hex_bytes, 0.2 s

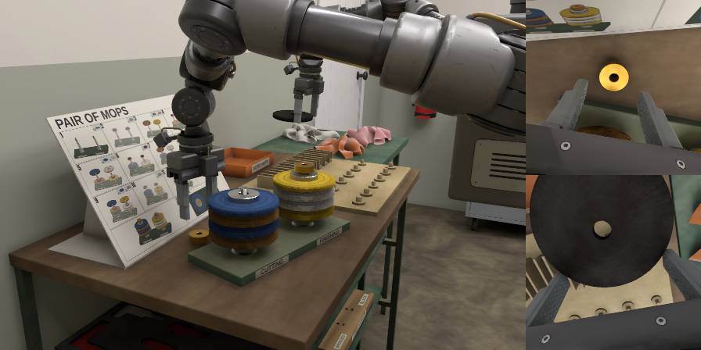R 136 239 1479, -6 100 6, 51 -3 86, 107. L -129 332 891, 0 100 0, 67 0 74, 58. Camera 405, 0 28 96, 100 0 0

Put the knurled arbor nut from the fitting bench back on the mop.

7FF8018008008008001E17F9802805800800800796
